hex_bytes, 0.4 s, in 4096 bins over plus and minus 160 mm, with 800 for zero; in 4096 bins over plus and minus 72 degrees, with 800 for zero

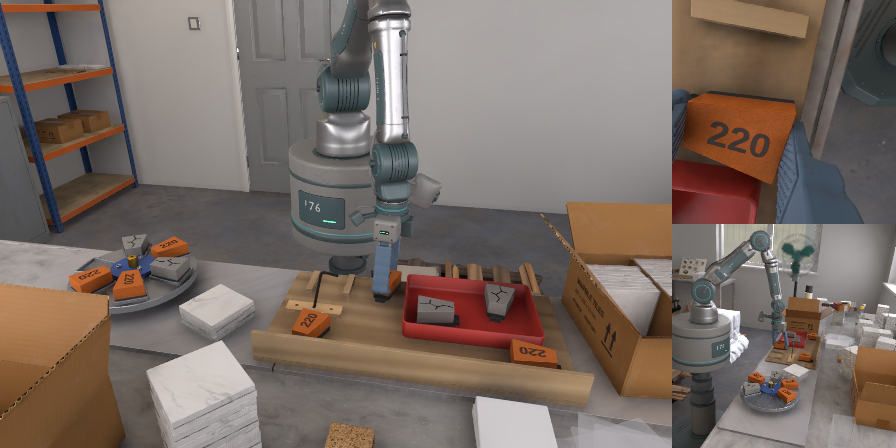R 109 521 863, 0 100 -1, 32 1 95, 66. Base. Camera 1353, 0 42 91, 100 1 0

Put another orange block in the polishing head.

7FB7FA6F87FB803800602800800800
